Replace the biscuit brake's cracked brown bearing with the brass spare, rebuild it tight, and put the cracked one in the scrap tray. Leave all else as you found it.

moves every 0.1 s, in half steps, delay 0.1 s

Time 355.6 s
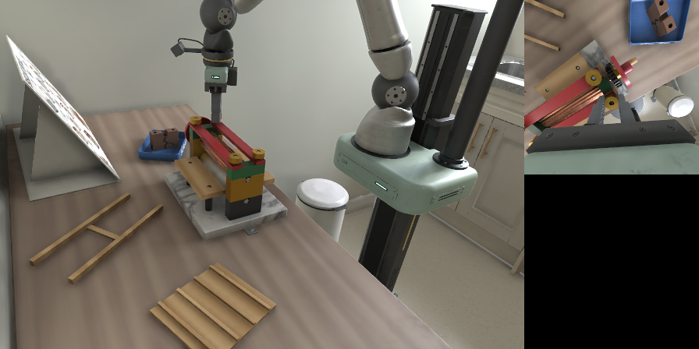C530 R479586460500600500495500600023e549483496

R500500500500586500500
R500500500500606500500
R500500500500610500500
R500500500500608500500
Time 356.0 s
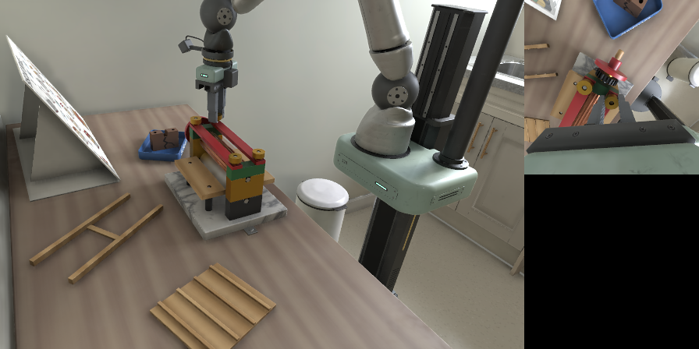C530 R479586460500600500548500588023e550482493

R500500500500608500500
R500500500500610500500
R500500500500610500500
R500500500500610500500
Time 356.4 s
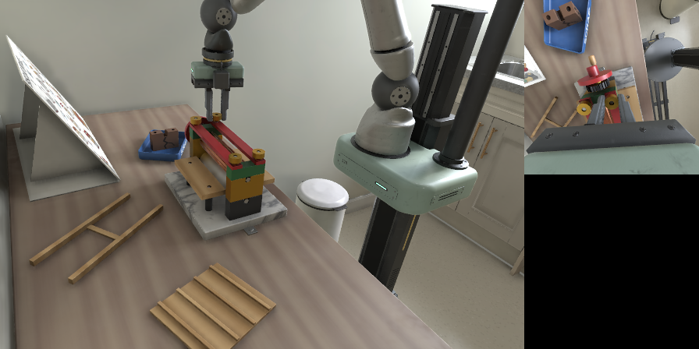C530 R479586460500600500597500523023e552482488

R500500500500610500500
R500500500500610500500
R500500500500608500500
R500500500500608500500
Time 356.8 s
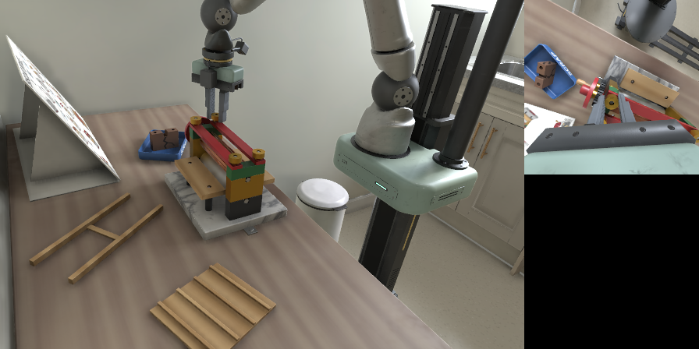C530 R479586460500600500582500443023e553481485

R500500500500610500500
R500500500500610500500
R500500500500610500500
R500500500500608500500
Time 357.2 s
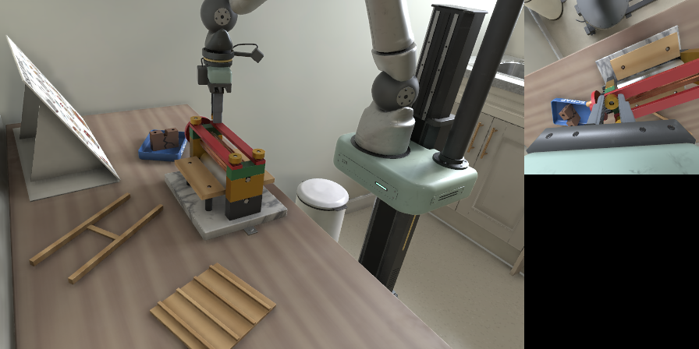C530 R479586460500600500513500401023e554481481

R500500500500608500500
R500500500500610500500
R500500500500610500500
R500500500500608500500e501500492
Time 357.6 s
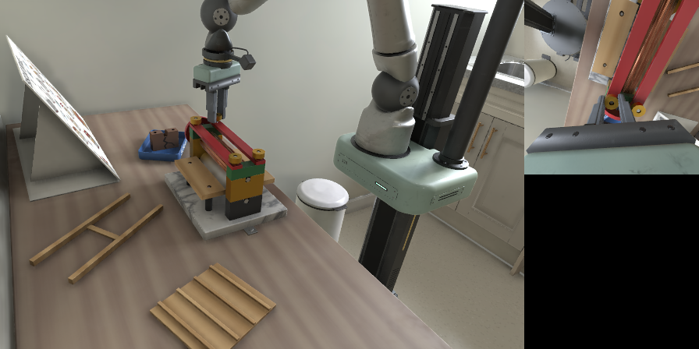C530 R479587460500600500435500424023e555481478

R500500500500610500500
R500500500500610500500
R500500500500608500500
R500500500500610500500
